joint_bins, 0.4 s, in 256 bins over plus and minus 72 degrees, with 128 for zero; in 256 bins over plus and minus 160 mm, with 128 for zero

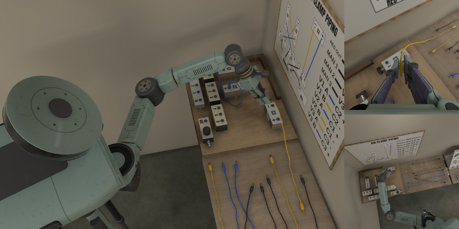R joints -54 93 73 76 73 77 30, 879 60 165, 33 -47 -82, -80 -60 2, 11. Torso joints 618. Base. Camera 244 -646 1326, 19 58 -80, 88 -45 -12

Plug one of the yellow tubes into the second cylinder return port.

104 114 126 144 148 93 100 0 128 128 128 128
